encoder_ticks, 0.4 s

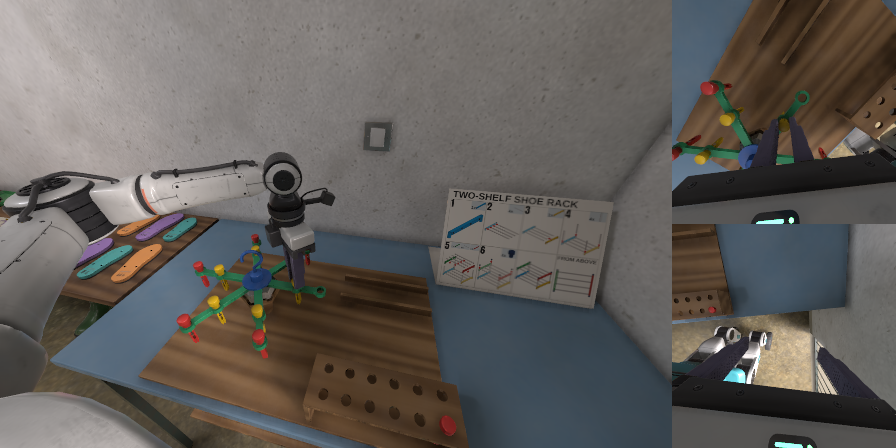R joints 125 73 -89 122 -61 113 -125, 310 -320 320, 0 0 -100, 0 -100 0, 128. L joints 91 59 -87 107 92 -94 17, 441 288 153, 0 0 -100, -51 -86 0, 20. Torso joints 362. Base. Camera 150 39 551, 75 37 -55, 44 -90 0
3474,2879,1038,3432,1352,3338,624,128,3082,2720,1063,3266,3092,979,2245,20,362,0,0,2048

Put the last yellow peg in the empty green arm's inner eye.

3474,2879,1038,3432,1352,3338,624,128,3080,2723,1063,3267,3090,982,2244,36,362,0,0,2048
